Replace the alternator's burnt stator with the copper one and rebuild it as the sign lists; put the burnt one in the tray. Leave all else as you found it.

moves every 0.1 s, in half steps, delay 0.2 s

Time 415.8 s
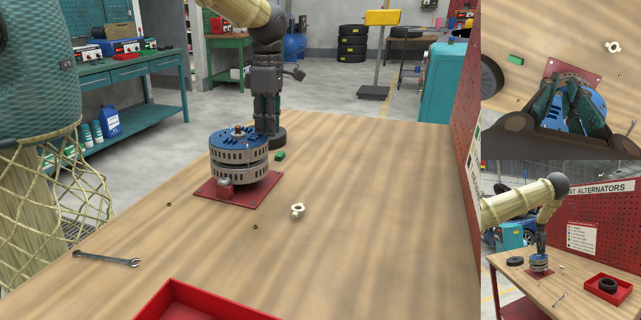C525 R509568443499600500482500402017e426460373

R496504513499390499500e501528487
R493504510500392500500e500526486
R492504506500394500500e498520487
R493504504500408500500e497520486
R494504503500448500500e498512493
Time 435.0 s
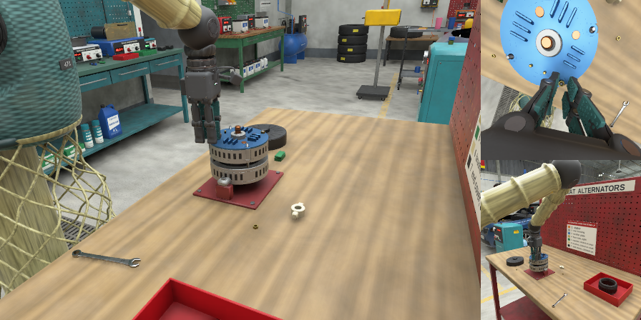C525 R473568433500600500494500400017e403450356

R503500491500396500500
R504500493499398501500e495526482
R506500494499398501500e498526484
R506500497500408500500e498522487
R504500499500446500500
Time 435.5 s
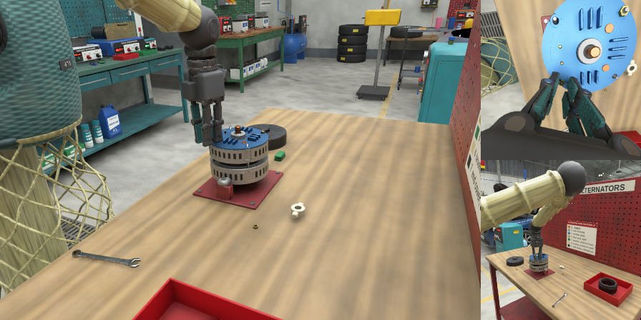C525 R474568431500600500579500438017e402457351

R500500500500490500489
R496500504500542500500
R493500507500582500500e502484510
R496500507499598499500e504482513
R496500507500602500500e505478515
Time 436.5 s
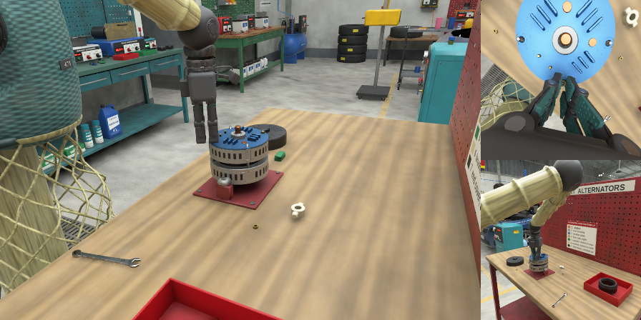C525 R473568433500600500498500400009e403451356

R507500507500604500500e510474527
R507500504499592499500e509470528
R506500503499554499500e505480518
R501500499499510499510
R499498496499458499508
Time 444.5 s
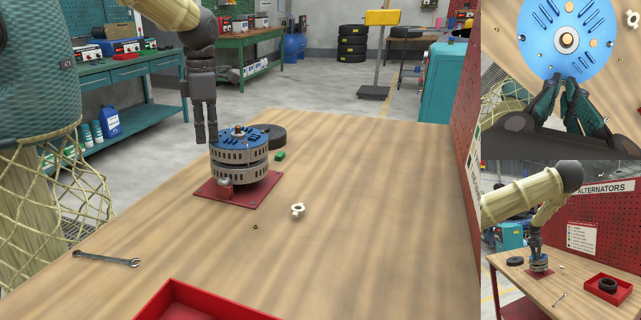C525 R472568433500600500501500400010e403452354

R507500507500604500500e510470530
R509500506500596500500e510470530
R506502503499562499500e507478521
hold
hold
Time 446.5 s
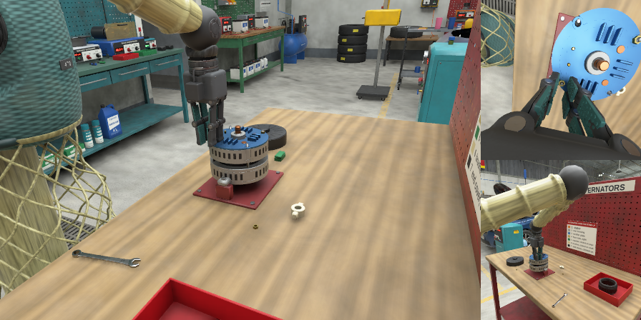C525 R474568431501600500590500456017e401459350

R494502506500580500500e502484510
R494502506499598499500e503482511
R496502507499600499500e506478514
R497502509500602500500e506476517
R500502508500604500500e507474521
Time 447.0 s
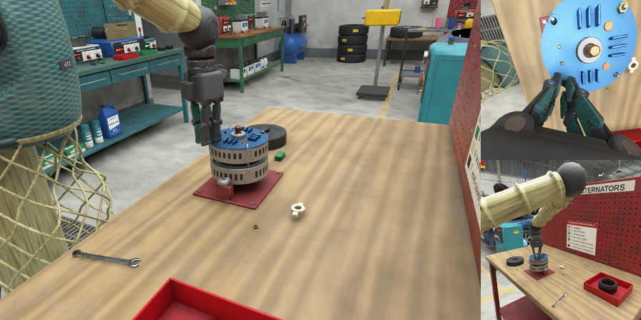C525 R473568432500600500547500411010e402455353

R502502510500606500500
R503502508500606500500e510472524
R506502508500604500500e510476524
R507502507499604499500e510472527
R507502507499596499500e512472528
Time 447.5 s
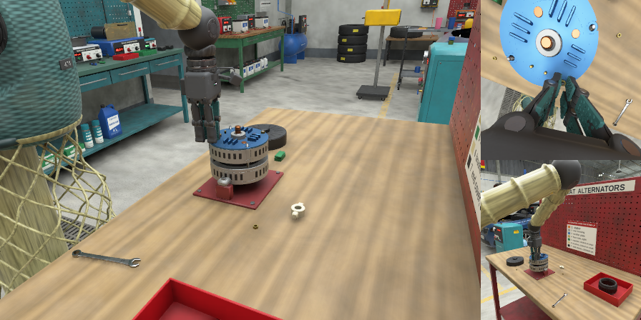C525 R473568434500600500454500411010e404448359

R506502503499560499500
R503502500500516500510
R499502496500462500507
R496502493499420501500e494526477
R496504493499400501500e492532473
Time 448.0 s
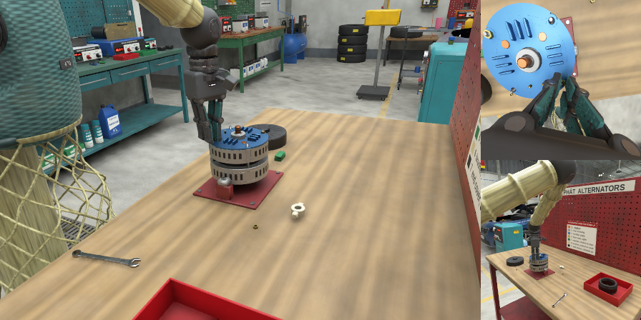C525 R474568435500600500427500432018e405444361

R496504493500396500500e492530476
R496504493500394500500e492530476
R498502493499394501500e494530477
R500502492499394501500
R503502491499396501500e497526483
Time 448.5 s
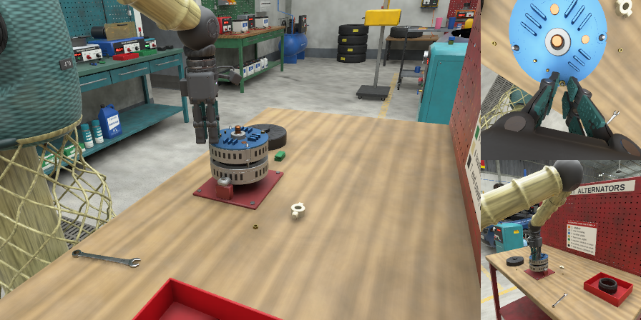C525 R473568433501600500502500400017e403451356

R503502494499398501500e498526484
R506502494499398501500
R506502494499406501500e500520489
R503502497500440500500
R500502500500484500489
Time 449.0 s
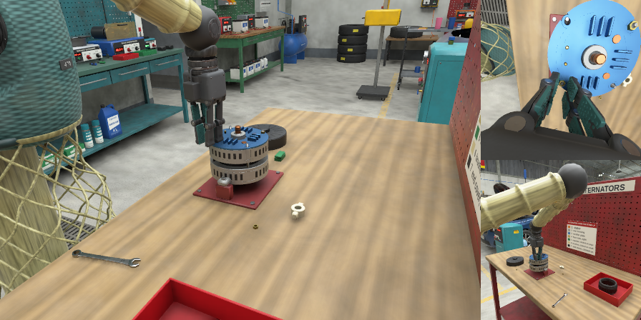C525 R474568431500600500587500450017e402458351

R497502503500538500500
R494502506500580500500e503484511
R496502507500600500500e504482513
R496502507500602500500e506480517
R497502509500604500500e507476518
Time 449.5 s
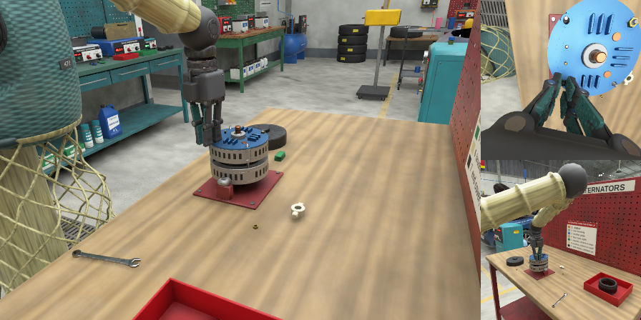C525 R473568431500600500569500428010e402457351

R500502508500606500500e509478520
R502502510500606500500
R503502508500606500504e512472528
R506502508500604500500e512476525
R507502507500604500500e512474528
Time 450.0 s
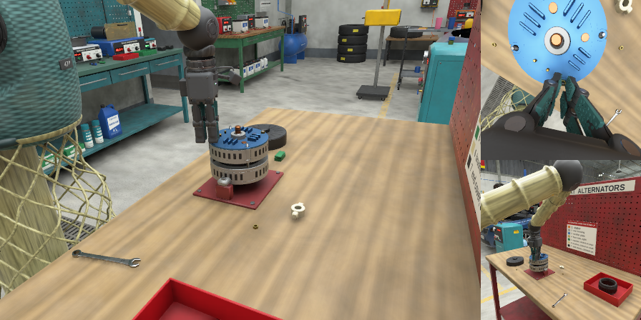C525 R473568434500600500481500402010e403451356

R507502507500596500500e512472528
R504502504499560499500e509482520
R501502501499522499500
hold
R501502499500500500504
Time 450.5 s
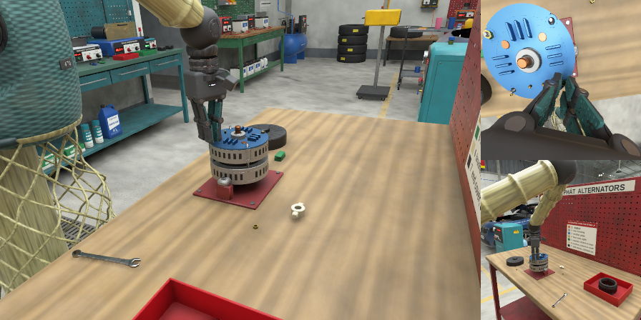C525 R474568435500600500419500441009e406444362

hold
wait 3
R497502497499458501510
R496502493499416501508e494526477
R496502493500398500500e490532470
R496504493500396500500e491534472
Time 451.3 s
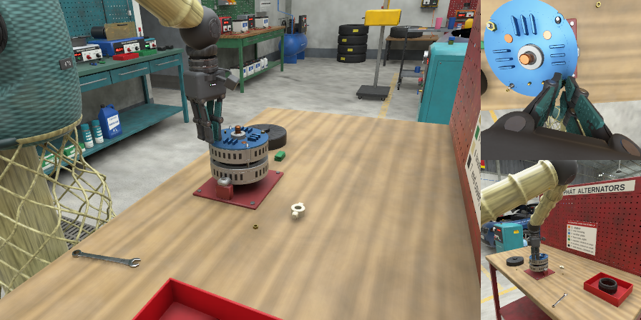C525 R473568435500600500439500420018e405446360

R496504493499394501500e494530477
R498504493499394501500e495530479
R500504492499394501500
R501504490499396501500e497526483
R503504491499398501500e497528483
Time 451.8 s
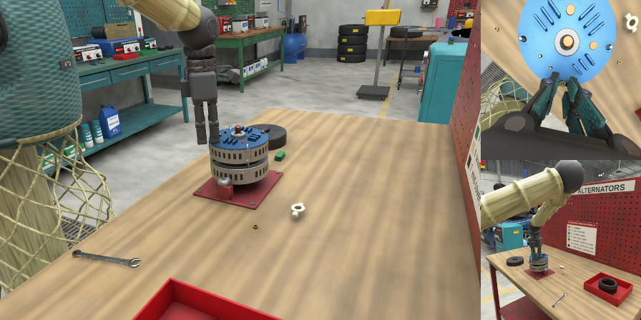C525 R473568432501600500531500405017e402453353

R506504494499398501500e500524489
R504504496499404501500e500520492
R503504497499440501500
R499504499499484501489
R496504501500536500500e501494504
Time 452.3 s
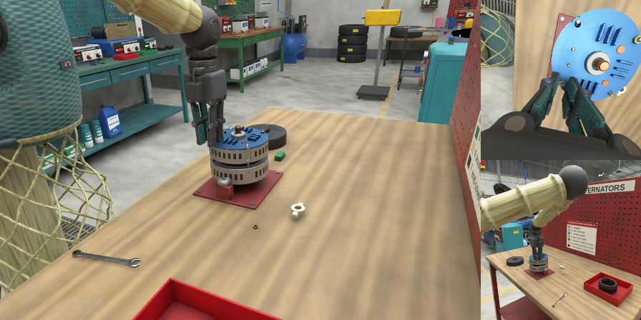C525 R474568431500600500590500457017e402459350

R493504504500578500500e503486508
R494502506499598499500e504482513
R496502507500602500500e506482514
R497502509500602500500e507478518
R497502509500604500500e509476520
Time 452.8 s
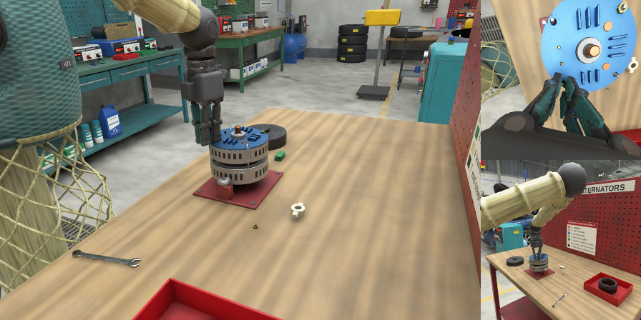C525 R473568432501600500554500416009e402456352

R500502508500606500500e510472524
R503502508499606501504e513470527
R503502508500606500500e512472528
R506502508500604500500e512472528
R506502506500596500500e510474527
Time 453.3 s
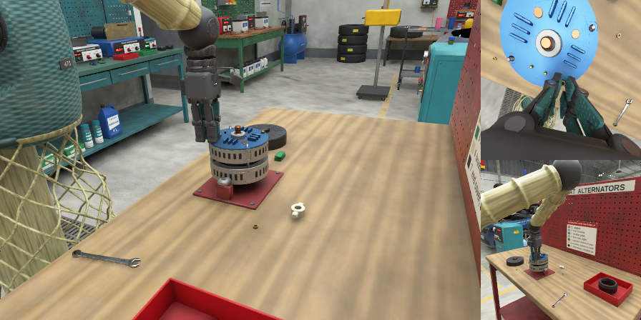C525 R473568434500600500462500407009e404450357

R504502504499560501500
R501502501500516500510
R497502497500462500508e497512489
R497504494500420500500
R496504493499402501500e494530475
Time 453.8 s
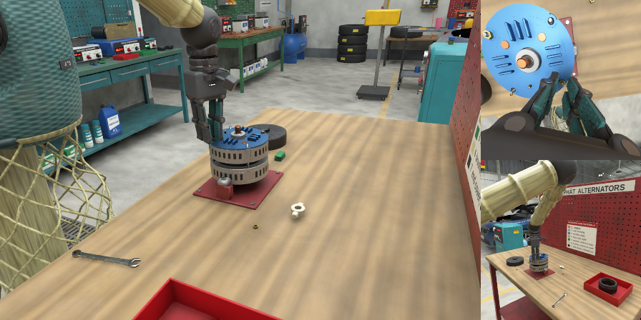C525 R474568435500600500427500432017e405445361

R494504494499394501500e492534473
R496504493500394500500e491532475
R497504492499394501500e494530477
R500504492499396501500e495526482
R501504493499398501500
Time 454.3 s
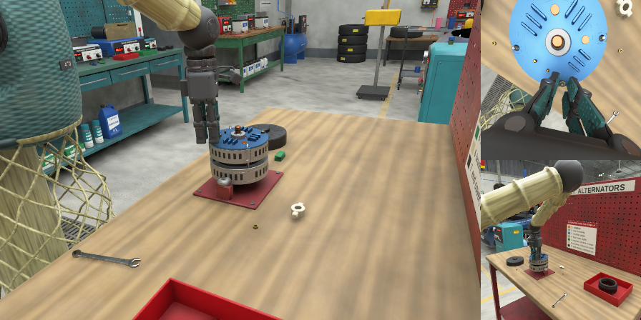C525 R473568433501600500513500401017e403453354

R504504493499398501500e498522487
R504504493499398501500e500528486
R506504494499404501500e501522490
R503504497499440501500e501512496
R500504500499484501489
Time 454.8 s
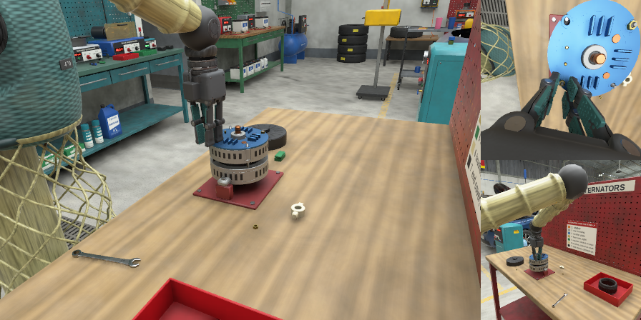C525 R474568431501600500587500450017e401459350

R496504501500536500500
R493504504500578500500e503484508
R494502506499598501500e506482511
R494502506499600501500e507480515
R496502507500602500500e506476517
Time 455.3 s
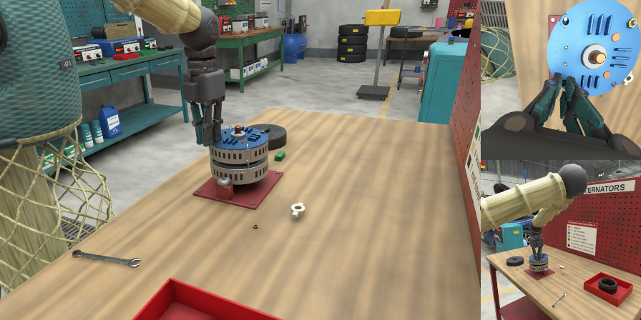C525 R474568432501600500569500427009e402458351

R497502509500604500500e507474521
R500502508500606500500e510474524
R500502508500606500500e510474524
R503502508500606500500e512474525
R504502507500604500500e512474528
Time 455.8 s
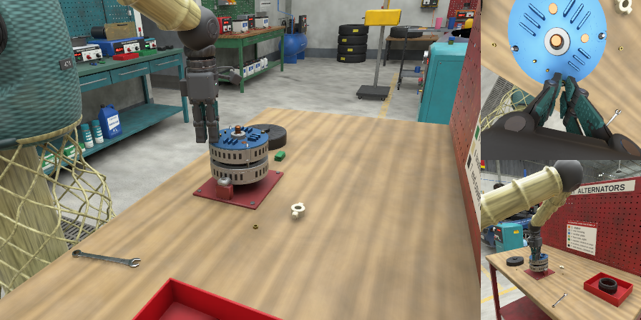C525 R473568434500600500471500404009e404450357

R504502507500596500500e512474528
R504502504499560501500e509482520
R501502501
R500502500500504500500
hold
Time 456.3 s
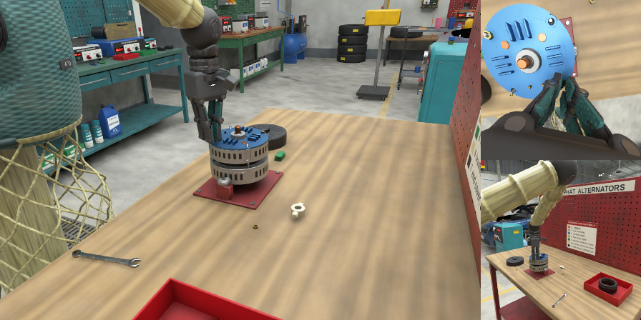C525 R474568435500600500419500441009e406445362

hold
R497502497500458500510e497512489
R494502494499416501508e494526477
R496502493499398501500e494530475
R496504493499396501500e492530476
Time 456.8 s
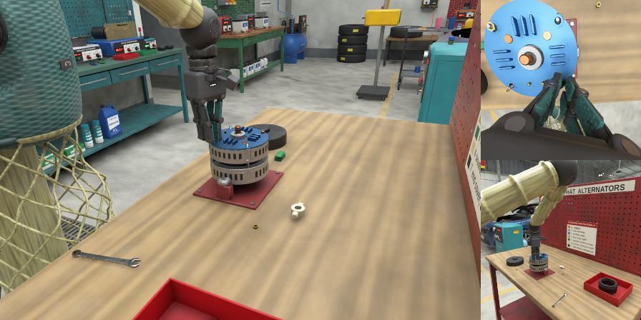C525 R473568434500600500439500420018e405447359

R497504494500394500500e492530476
R498504493499394501500
R500504492499394501500e495526482
R501504493499398501500
R503504491499398501500e495524485
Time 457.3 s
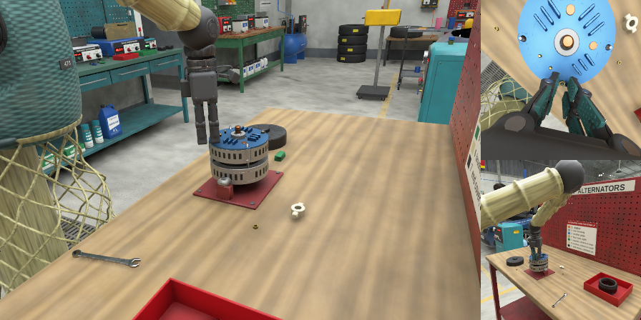C525 R473568433501600500522500402017e403452354

R504504493499398501500e498528484
R504504496499406501500e500524489
R503504497499440501500
R500504497499484501489
R496504501499538501500
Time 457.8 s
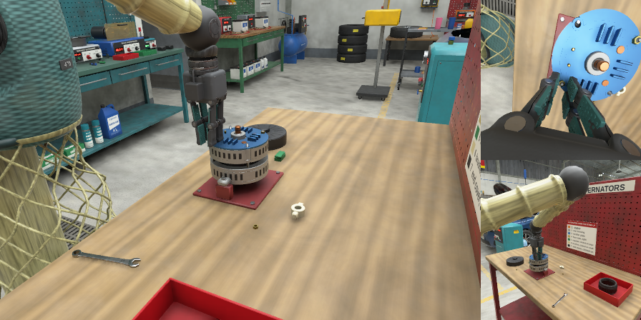C525 R474568431501600501590500457017e401459350

R493504504500578500500e504486510
R494502506500596500500e504484510
R496502507500602500500e506480514
R496502507499602501500e507478518
R497502509499604501504e509476520
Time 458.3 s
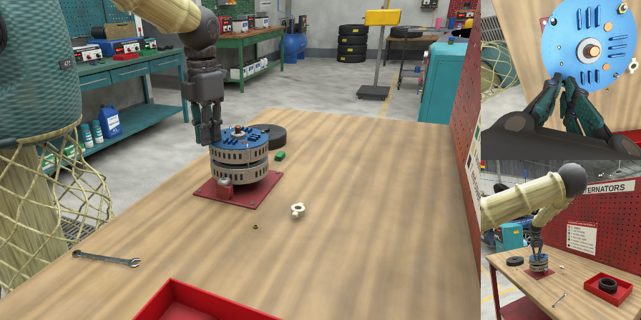C525 R473568432500600500546500411009e402456352

R500502508500606500500e509472522
R502502510499606499500e512472525
R503502508500604500500e510472527
R504502507500602500500e510472527
R506502506500594500500e510478524
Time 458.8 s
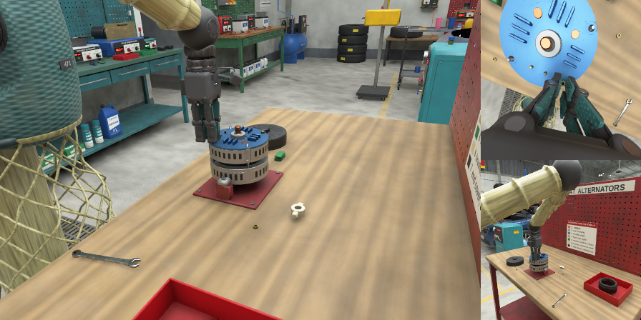C525 R473568434500600500453500412009e404448358

R504502504500560500500
R501502501500516500510
R497502497500462500508
R496504496500420500500e495526479
R496504493499400501500e494534472
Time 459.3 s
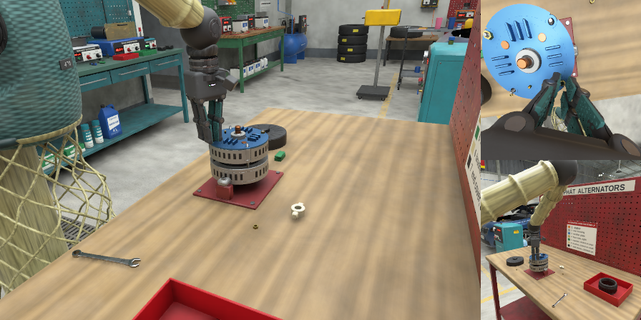C525 R474568435500600500427500432019e405445361

R494504492499396501500e492534473
R496504493499394501500e492530476
R498504493499394501500e494528480
R501504493500394503500
R503504491499396501500e495524485
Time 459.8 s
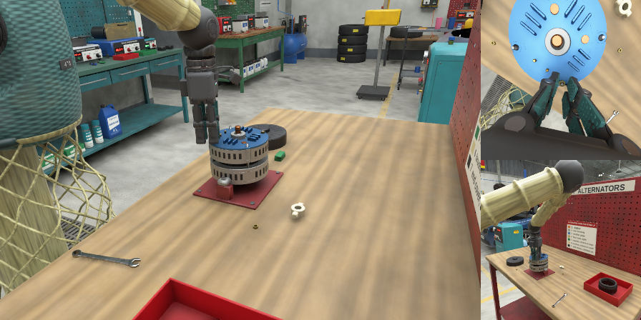C525 R473568433501600500512500401017e403453354

R503506491499400501500e497526483
R504504493499400501500e498526484
R506504494499404501500
R503504497499440501500
R500504500499484501491
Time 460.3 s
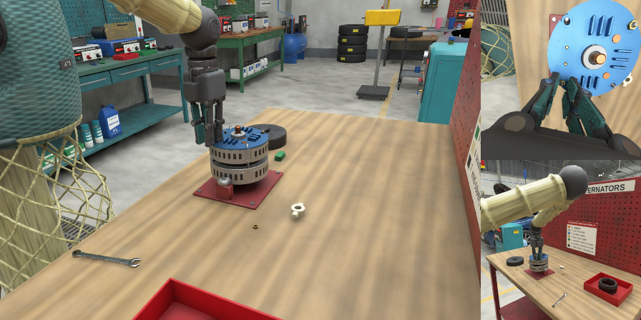C525 R474568431500600500587500450017e402459350

R497504503500538500500e503496506
R494504506500580500500
R494504506500598500500e504482513
R496504507500600500500e506480514
R497504509500602500497e509480517
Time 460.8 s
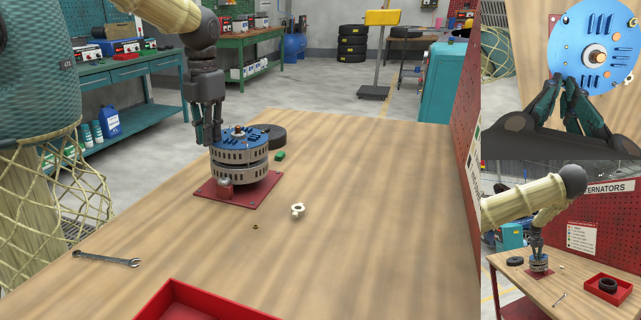C525 R473568431500600500569500428010e402458351

R499504510499606501500e512478520
R500504508500606500500e510478521
R503504508500606500500
R504504510500608500500e513472527
R506504508500606500505e513476527
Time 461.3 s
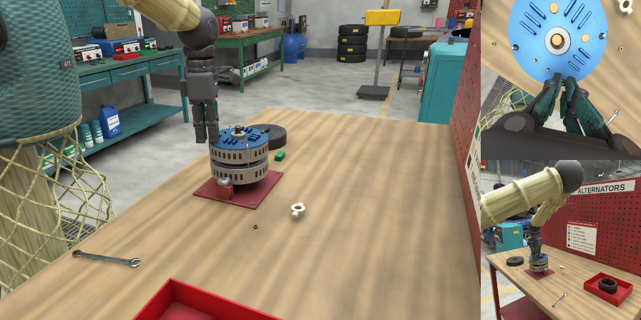C525 R473568434500600500472500404010e404450356

R507504507500598500500e512476525
R506504503500562500500e507484518
R503504500499524501500
hold
R501504499500502500500
